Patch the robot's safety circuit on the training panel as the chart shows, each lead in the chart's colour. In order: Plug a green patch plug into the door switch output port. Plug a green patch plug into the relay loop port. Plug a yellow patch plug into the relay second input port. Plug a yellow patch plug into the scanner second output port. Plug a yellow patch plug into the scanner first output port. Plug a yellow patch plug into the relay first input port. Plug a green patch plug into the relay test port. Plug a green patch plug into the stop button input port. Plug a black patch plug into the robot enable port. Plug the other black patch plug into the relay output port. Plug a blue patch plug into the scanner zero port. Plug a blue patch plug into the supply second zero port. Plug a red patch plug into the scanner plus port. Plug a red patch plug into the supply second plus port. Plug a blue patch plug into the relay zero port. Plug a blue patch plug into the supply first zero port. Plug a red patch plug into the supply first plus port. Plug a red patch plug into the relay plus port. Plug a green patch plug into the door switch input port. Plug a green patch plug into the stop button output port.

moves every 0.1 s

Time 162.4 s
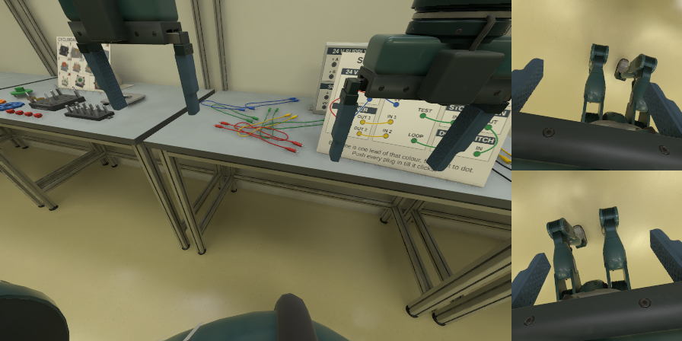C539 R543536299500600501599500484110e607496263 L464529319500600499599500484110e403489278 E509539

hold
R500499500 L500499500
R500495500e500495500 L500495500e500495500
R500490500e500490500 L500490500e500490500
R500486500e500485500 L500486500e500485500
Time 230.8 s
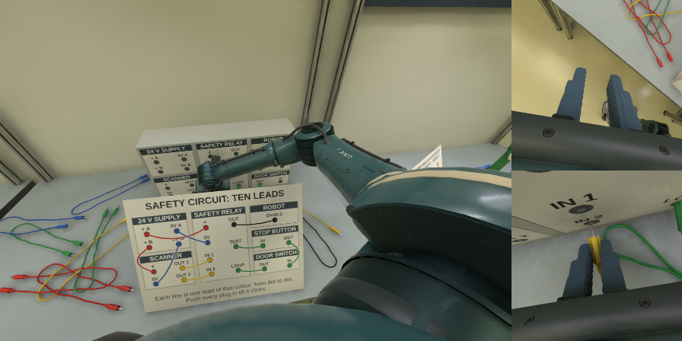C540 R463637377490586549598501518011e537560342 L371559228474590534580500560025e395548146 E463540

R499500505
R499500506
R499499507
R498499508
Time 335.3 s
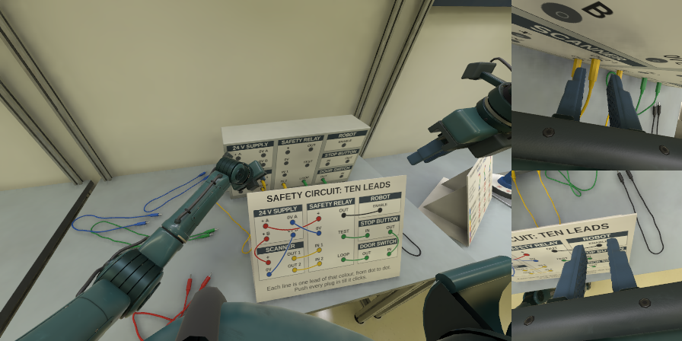C540 R587560328490590542597500523024e633548255 L504621375538572558581444517025e446592281 E487540

L464468480504501507500e463507492
L453467480506502510500
L447467481508503511500
L444468482509503512500
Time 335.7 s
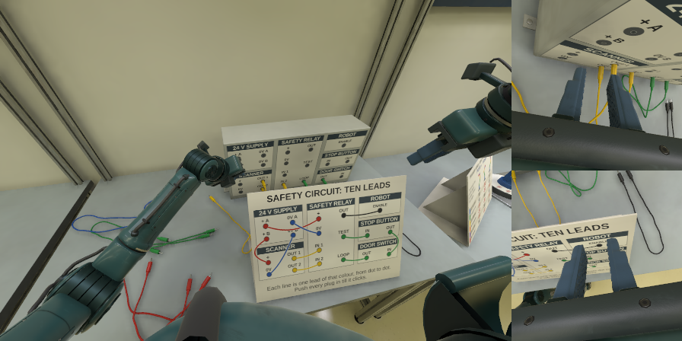C540 R587560328490590542597500523024e633548255 L484607367530571564589455509025e429595276 E487540

L442468482510504512500
L442467482510504512500
L442467481511505512500
L443466482512505511500e450487475
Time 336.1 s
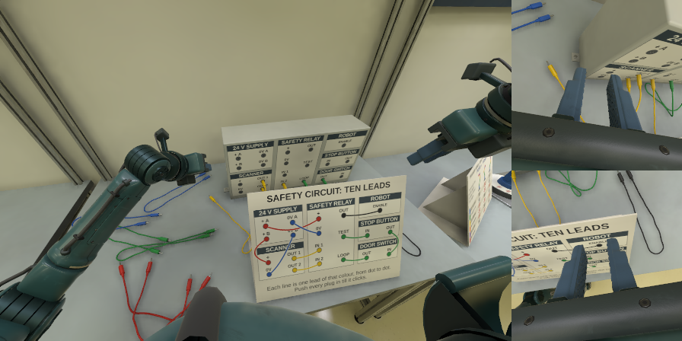C540 R587560328490590542597500523024e633548255 L459593359522564573596471497025e409593268 E487540

L444466482512504511500
L446467482511500510500
L448469481510495509500
L452471480507485507500
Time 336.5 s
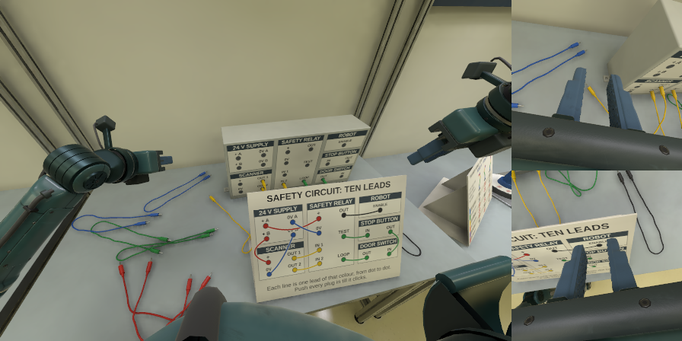C540 R587560328490590542597500523024e633548255 L436579351511554583599486497025e391587256 E487540

L456472480504476506500
L458474479502471505500
L459474478502468504500
L459474476501466504500
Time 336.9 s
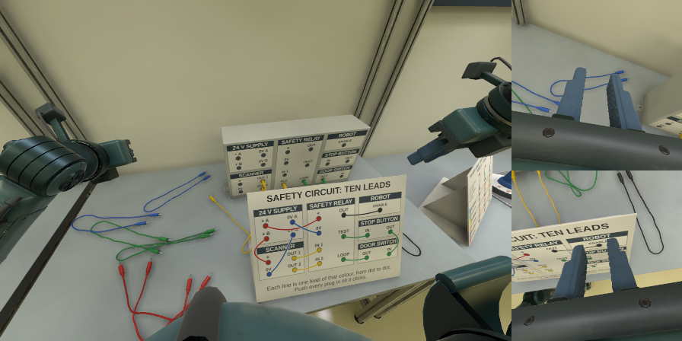C540 R587560328490590542597500523024e633548255 L418567341471551581592492538025e388583255 E487540

L461475475500467504500
L471482480499475503500
L482489486499484501500e500489509
L489491490499490501500e490479504
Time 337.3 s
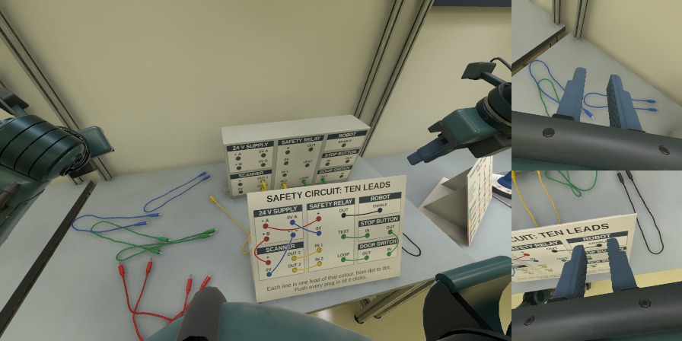C540 R587560328490590542597500523024e633548255 L407561333445550567576496565025e389579261 E487540

L489491490499491501500e471448496
L486493489498491501500e468435491
L480495480496492498500e472446480
L476496467493497495500e474467465
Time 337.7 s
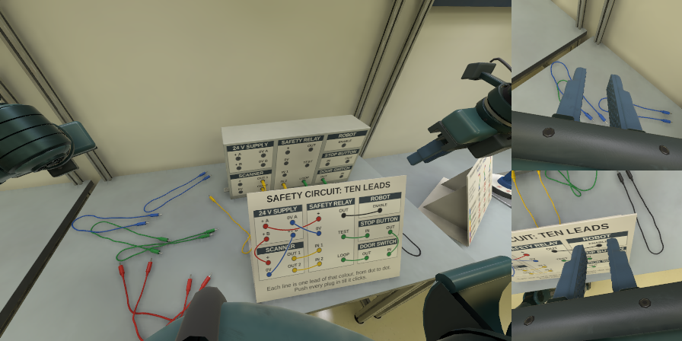C540 R587560328490590542597500523024e633548255 L401558326438553559568498573025e378557257 E487540

L475497456490505492500e474480446
L478501451487514490500e475483426
L482505450486519489500e481477411
L484506449485521490500e493467401
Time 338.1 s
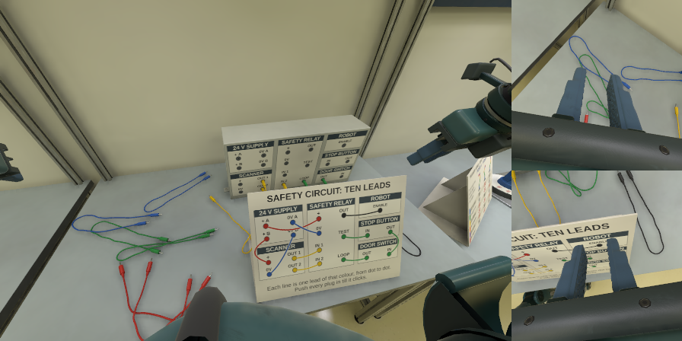C540 R587560328490590542597500523024e633548255 L392558305459571558582500558025e368548227 E487540

L485505448484522491500e507461402
L485504448484521492500e519466412
L485504450485520493500
L487503460487516494500
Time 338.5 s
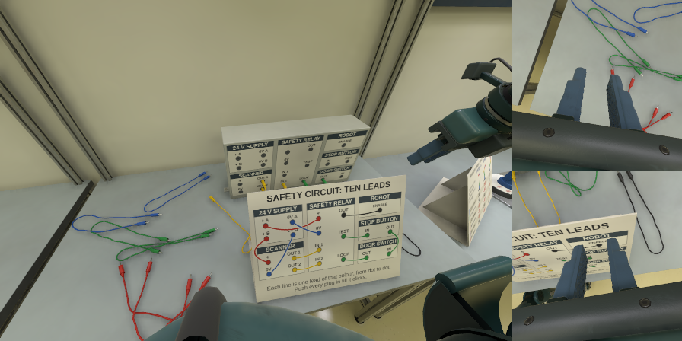C540 R587560328490590542597500523024e633548256 L385559284484586549595501531025e374534190 E487540

L491502474491511496500
L495502487495506499500
hold
L500501499499500500500
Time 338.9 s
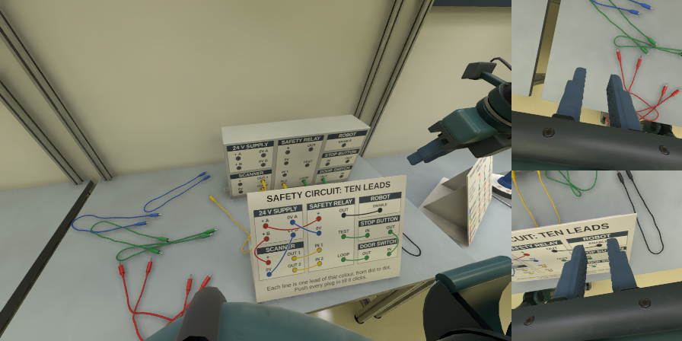C540 R587560328490590542597500523024e633548255 L383560279489589545597500523025e378532183 E487540

hold
hold
B499499506
B497496520
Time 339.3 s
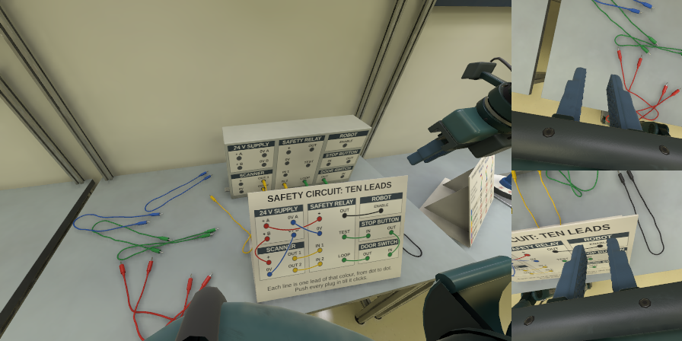C540 R587560328490590542597500523024e633548254 L384560279489589544597500524025e377532184 E487540

B494492538
L500499499 B493490552
B492489557
B493490553
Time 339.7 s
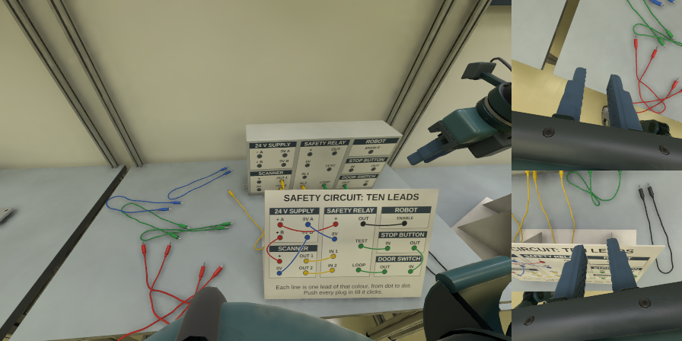C540 R587560328490590542597500523024e633548253 L383560279489589544597500524025e376532186 E487540

B494492541
B497496523
B498498512
B497497519
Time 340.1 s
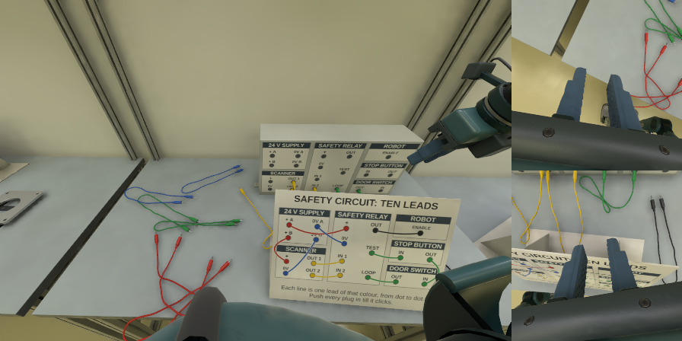C540 R587560328490590542597500523024e633548255 L383560279489589544597500524025e378532184 E487540

B493494537
B491492552
B490491557
B491491553
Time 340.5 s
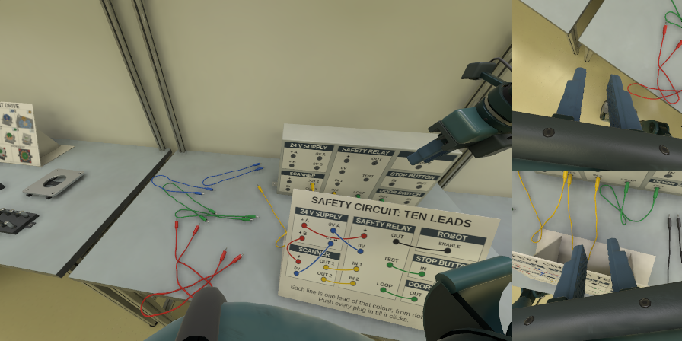C540 R587560328490590542597500523024e633548253 L383560279489589544597500524025e377532186 E487540

B493493540
B496496522
hold
hold
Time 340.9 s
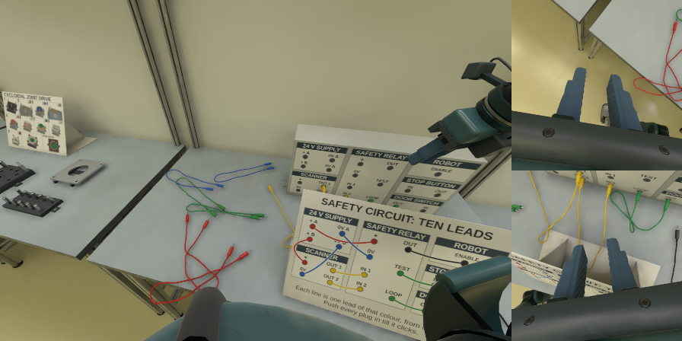C540 R587560328490590542597500523024e633548256 L383560279489589544597500524025e378532183 E487540

hold
hold
hold
R504496502497499499500
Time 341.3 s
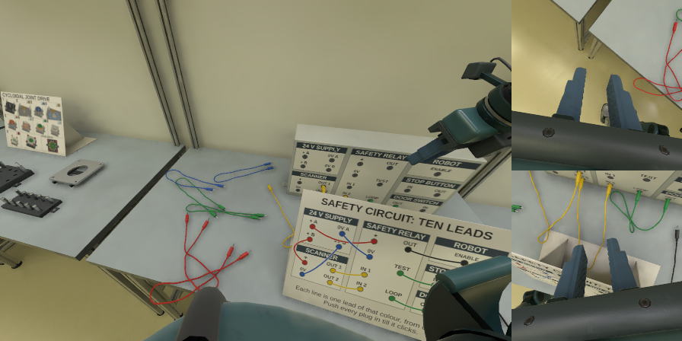C540 R587560328490590542597500523024e633548256 L383560279489589544597500524025e378532183 E487540

R509490506493497498500
R517481512487493496500
R523474515482491495500
R518477513484493495500
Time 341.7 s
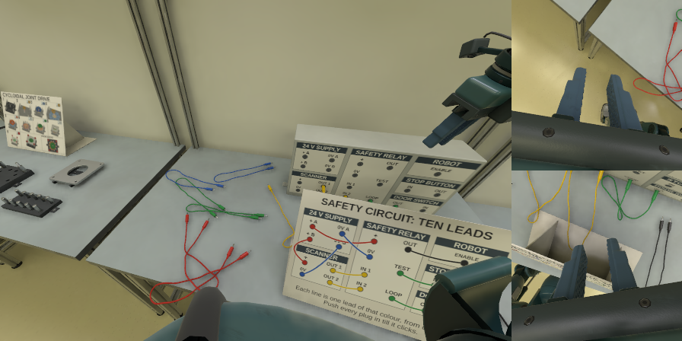C540 R595551333492597522595501532024e631541266 L383560279489589544597500524025e378532183 E487540

R509486510490496496500
R504491508493496497500e493484514
R504490507494497497500e494479509
R505489507494497497500e494477507
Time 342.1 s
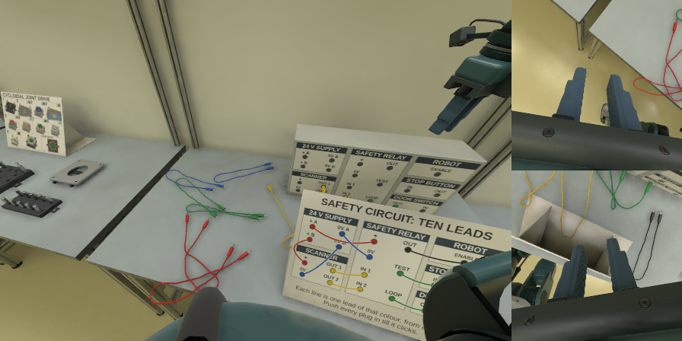C540 R597546337495599510593500537024e628532274 L383560279489589544597500524025e378532183 E487540

R502491507494498497500e493477507
R486496510e491477510
R467501514500501500500
R449508515504504501500
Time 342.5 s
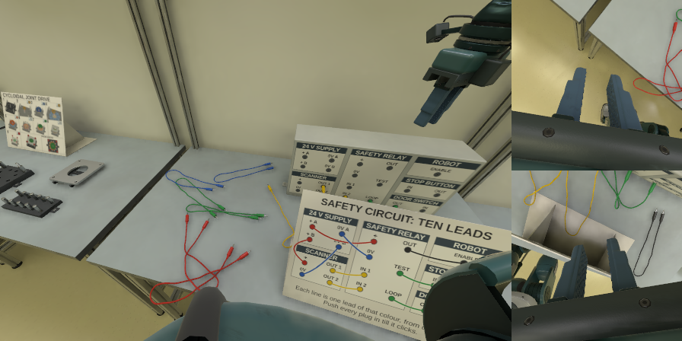C540 R588546342497600507593500537024e624523278 L383560279489589544597500524025e378532183 E487540

R439514514507506502500
R435516513509506503500
R434516513510506504500
R434516514510506504500
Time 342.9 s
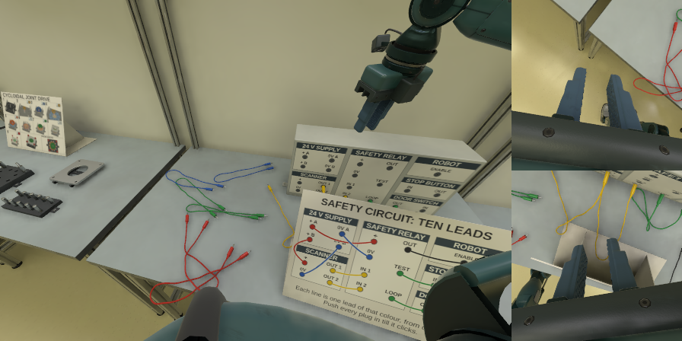C540 R560552348495598520596499529024e618517287 L383560279489589544597500524025e378532183 E487540

R435517514510506504500e474483524
R436518514510506504500e469482525
R440520514509506503500
R449527518508505503500
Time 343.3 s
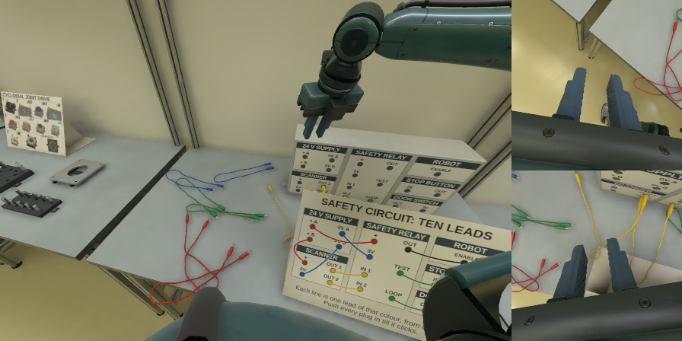C540 R534560354494594533598499520024e605510298 L383560279489589544597500524025e378532183 E487540

R460535522507503502500
R474545526506502502500
R484553529505502502500e480516521
R490558530504502502500e481520520
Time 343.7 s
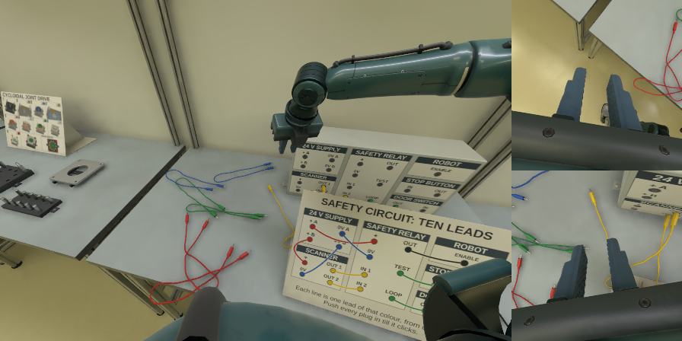C540 R524580365494591540599499516024e593513308 L383560279489589544597500524025e378532183 E487540

R492559531503502501500e480526521
R493560531503501501500e479528520
R492560531504501501500
R493560531504501501500
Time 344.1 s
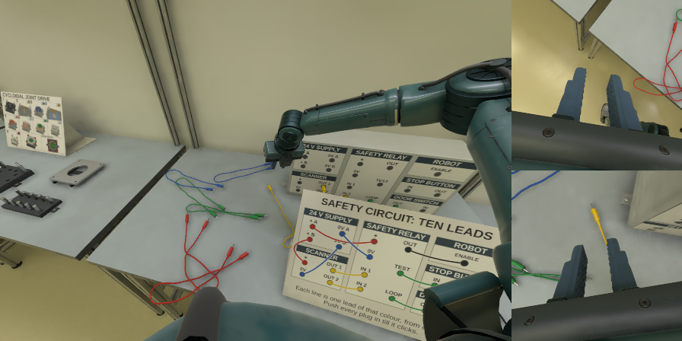C540 R520606379494590544599499514024e583525317 L383560279489589544597500524025e378532183 E487540

R493559529503501501500
R494555525503501501500
R496548518503501501500
R498537511
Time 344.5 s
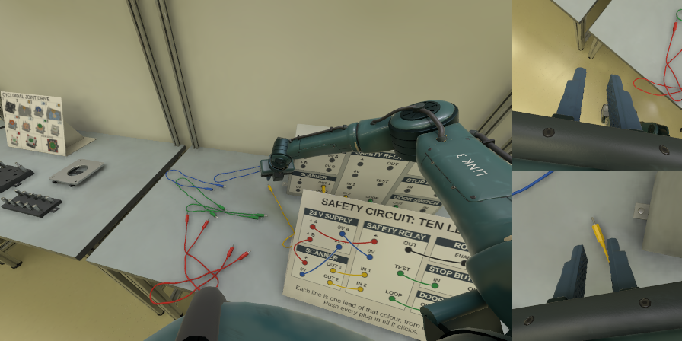C540 R518628388494588547599500513024e573541322 L383560279489589544597500524025e378532183 E487540

R499525505
R500513502
hold
hold
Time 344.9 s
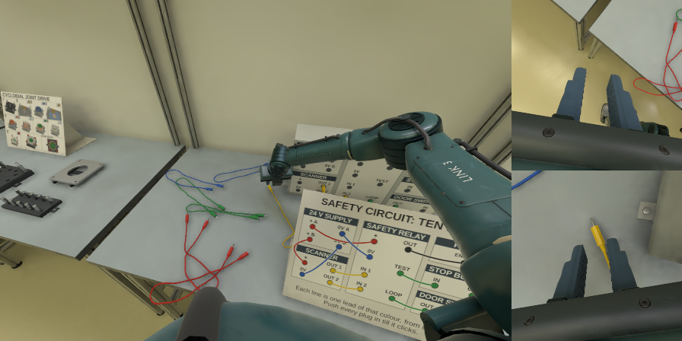C540 R518632389494588547599500513024e571546322 L383560279489589544597500524025e378532183 E487540

R500501500500500500503
R500506502500501500500
R500512505
R499520508500501500500
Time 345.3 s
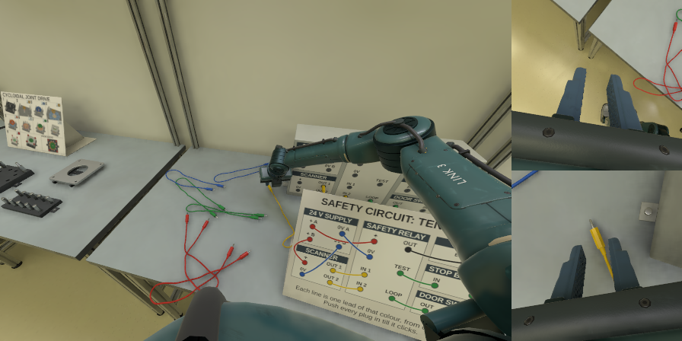C540 R518636391495588547599500512027e570548323 L383560279489589544597500524025e378532183 E487540

R499526510
R499525508501501500500e485517500
R500519505
R499512503
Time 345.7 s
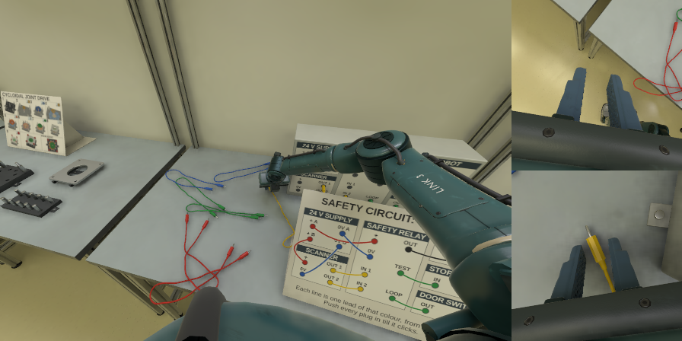C540 R518645394495588548599500511027e564555323 L383560279489589544597500524025e378532183 E487540

R499508502500500501500
hold
R501503501500500500473
hold
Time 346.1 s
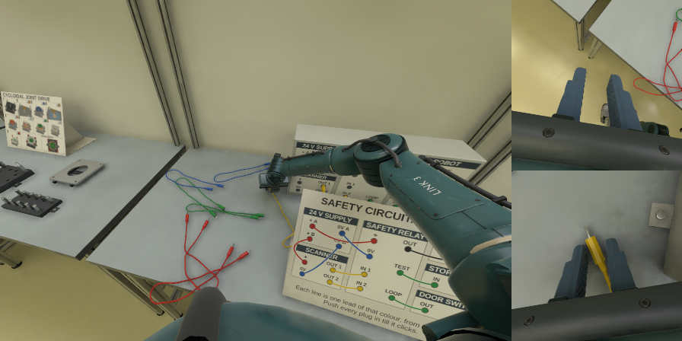C540 R518646394495588548599500510018e563556323 L383560279489589544597500524025e378532183 E487540

hold
hold
hold
hold
R499499500
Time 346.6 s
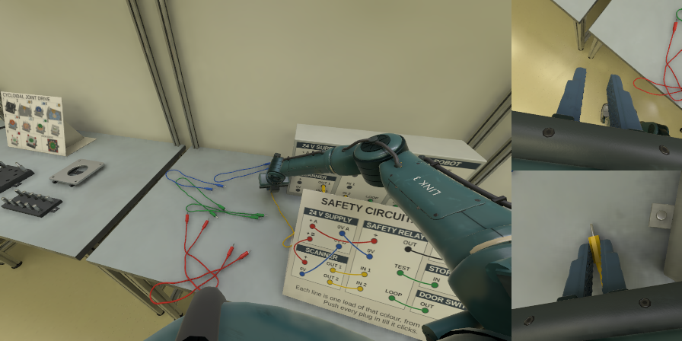C540 R518646394495587548599500511011e563556323 L383560279489589544597500524025e378532183 E487540

R499493499
R500481498500501500500
R499469494500502500500
R497460486501505500500e513467501
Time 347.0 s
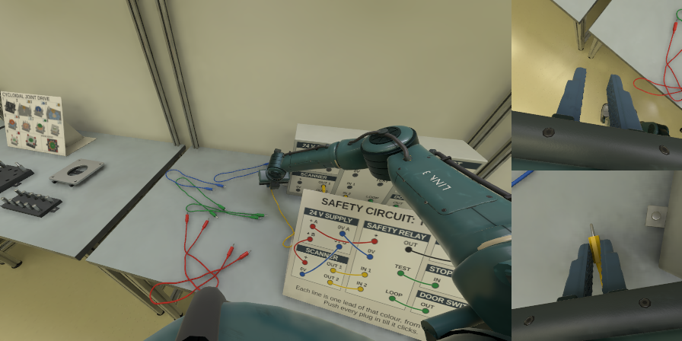C540 R517639393495587548600500509011e566551323 L383560279489589544597500524025e378532183 E487540

R495454478502507500500
R493449471502509499500
R492448467502511499500
R496455468499512500500e506469496
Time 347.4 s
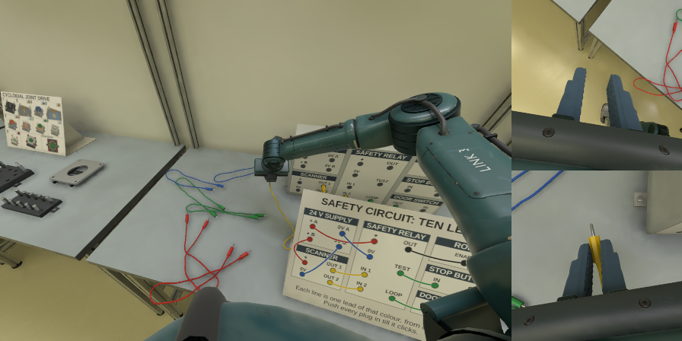C540 R514618381502586551600500497011e572536322 L383560279489589544597500524025e378532183 E487540

R503468473495512500500
R514487481487512501500
R523504487480512503500
R532514492479510504500
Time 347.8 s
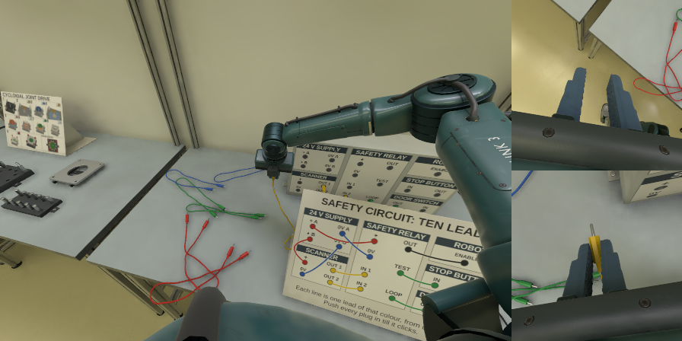C540 R519611372507593535598500479011e577531320 L383560279489589544597500524025e378532183 E487540

R540517495482508504500
R549512495490505503500e534506488
R556505493498502501500e543499481
R561499491506500498500e550495473
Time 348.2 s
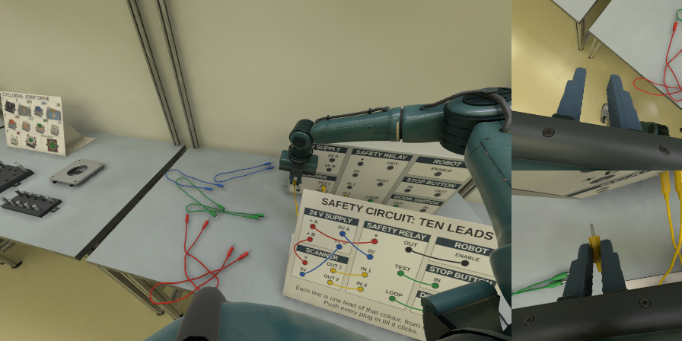C540 R540616369505598520596501471011e591534315 L383560279489589544597500524025e378532183 E487540

R565496491510498497500
R564494490511497497500e554507459
R564494490511498496500
R560496492511498497500
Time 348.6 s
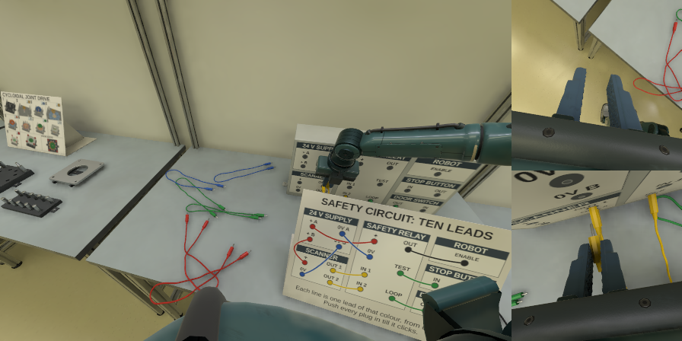C540 R567614365509593535597500475011e614536298 L383560279489589544597500524025e378532183 E487540

R553501493510498497500
R540509495508499498500
R527516498505499499500
R514521500
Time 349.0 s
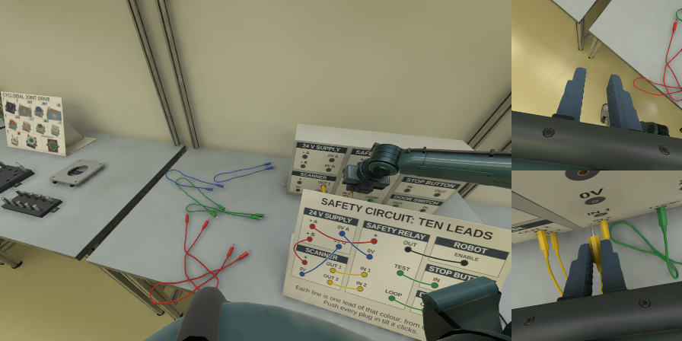C540 R585617363510588546597501477011e624540284 L383560279489589544597500524025e378532183 E487540

R505522501
R500516502
R499510501
hold
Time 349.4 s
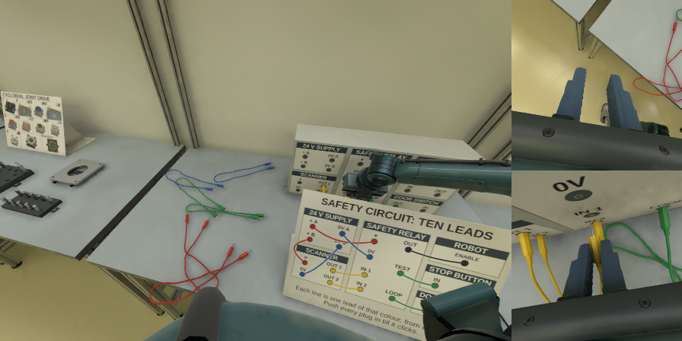C540 R587624363510588546597500477011e623542286 L383560279489589544597500524025e378532183 E487540

R500501500
hold
hold
R501500501501500500500
R503500503502501499500
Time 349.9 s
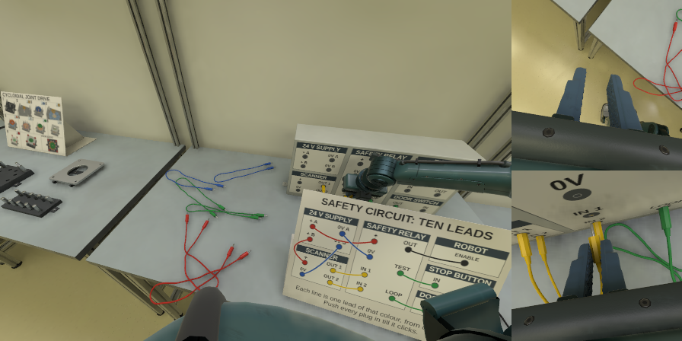C540 R587624364511588547597501477011e623542286 L383560279489589544597500524025e378532183 E487540

R503501504
R502500505
R501500506
R501500506
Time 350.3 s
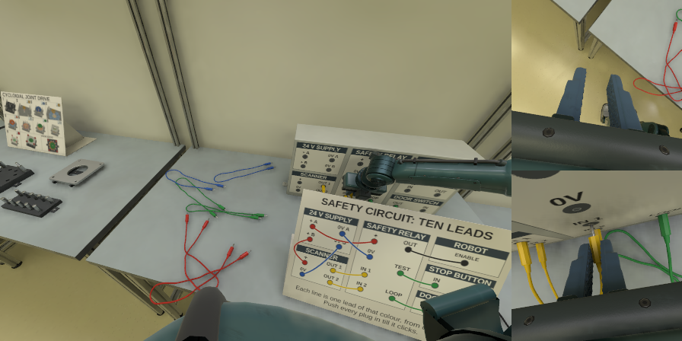C540 R588624366512587548597500476011e622542287 L383560279489589544597500524025e378532183 E487540

R501500505
R502499506
R502499507
R503499508501500500500
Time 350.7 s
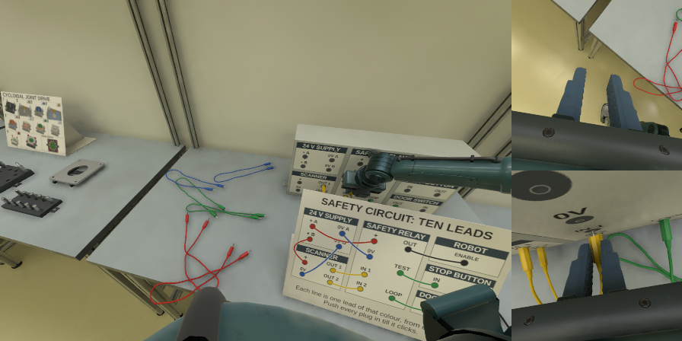C540 R588624368511588547597500476011e622542289 L383560279489589544597500524025e378532183 E487540

R503499508
R503499510
R503499511
R504499512
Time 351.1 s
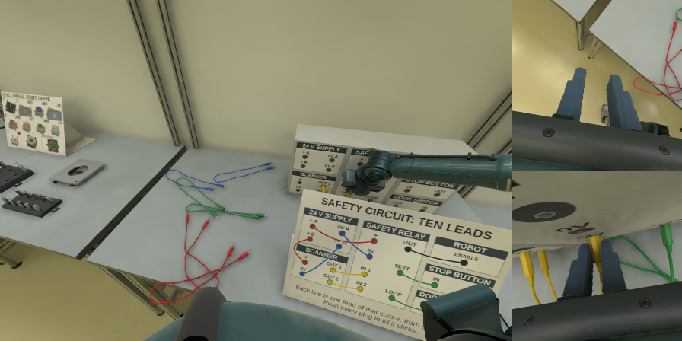C540 R589624369511588546597500476011e621542290 L383560279489589544597500524025e378532183 E487540

R503499511
R504499512
hold
hold
R501502502500500500500
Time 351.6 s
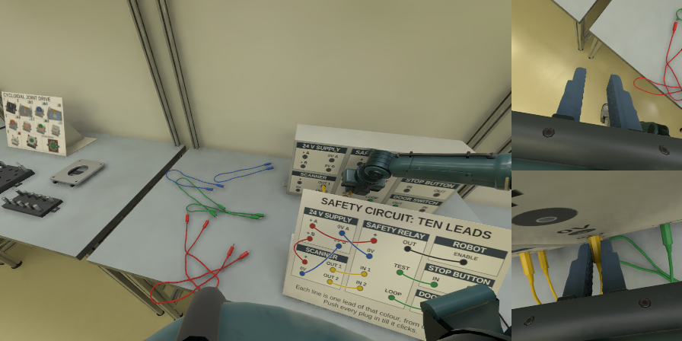C540 R589624370511588545597500477011e621542291 L383560279489589544597500524025e378532184 E487540

hold
hold
hold
hold
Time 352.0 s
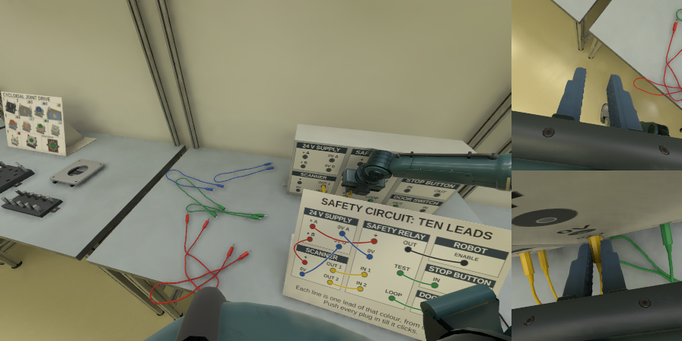C540 R589624369511589545597500477011e621542290 L383560279489589544597500524025e378532183 E487540

hold
R500502501
R500501499500500500511
hold
hold
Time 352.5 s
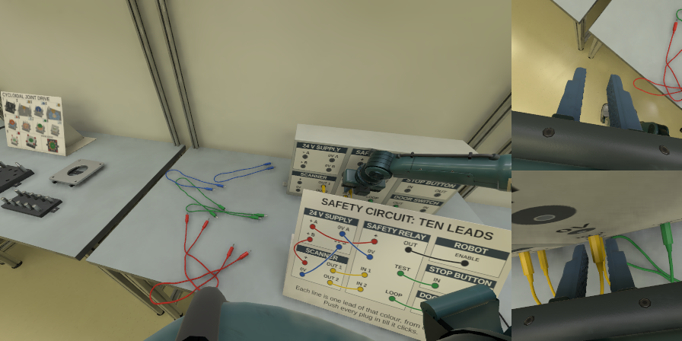C540 R588624369511589545597500477022e621542289 L383560279489589544597500524025e378532183 E487540

hold
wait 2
R499496498
R499490496
R498479493
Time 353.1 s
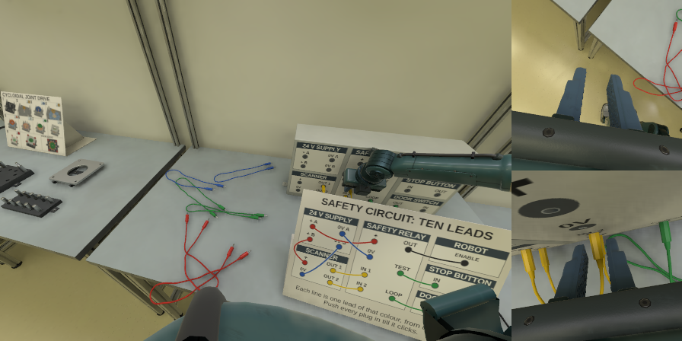C540 R588623368511589545597500477022e622542288 L383560279489589544597500524025e378532183 E487540

R495469491499500500503
R489459491496500501500
R483451493494500501500
R477446496492500502500
